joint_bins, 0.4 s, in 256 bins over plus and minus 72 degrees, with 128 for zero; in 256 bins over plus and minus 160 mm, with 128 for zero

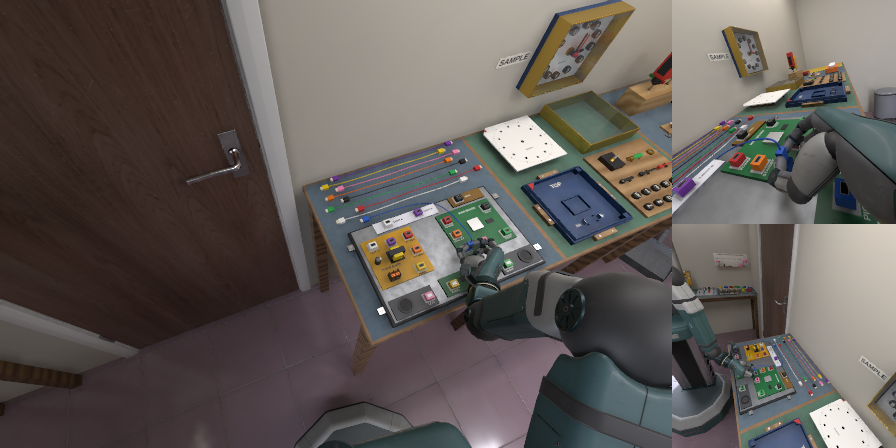R joints -57 55 114 -58 65, 365 541 22, -11 84 -53, 98 18 9, 2, tips 19 35 107, 19 59 108, 6 45 63. Torso joints 640. Base. Head 77 58. Camera -46 239 743, 12 51 -85, 98 -22 0

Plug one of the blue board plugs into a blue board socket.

128 127 128 128 128 0 128 120 135 127 135 135 128 128 128 128 128 128 128 128 128
